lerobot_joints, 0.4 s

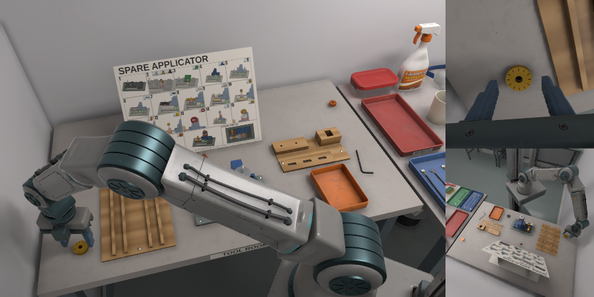R joints -18 56 -15 79 17 47 63, 663 95 837, 0 0 -100, -91 -42 0, 55. Torso joints 538. Base. Camera 102 371 1677, 31 -62 -72, -90 -43 -2
{"j1.pos": -18.0, "j2.pos": 55.8, "j3.pos": -15.0, "j4.pos": 79.2, "j5.pos": 17.2, "j6.pos": 47.1, "j7.pos": 63.0, "grip.pos": 50, "t1.pos": 538.4, "forward.pos": 0.0, "left.pos": 0.0, "turn_left.pos": 0.0}

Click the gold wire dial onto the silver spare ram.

{"j1.pos": -17.6, "j2.pos": 58.2, "j3.pos": -14.4, "j4.pos": 78.5, "j5.pos": 17.4, "j6.pos": 45.4, "j7.pos": 62.3, "grip.pos": 50, "t1.pos": 538.4, "forward.pos": 0.1, "left.pos": 0.0, "turn_left.pos": 0.0}
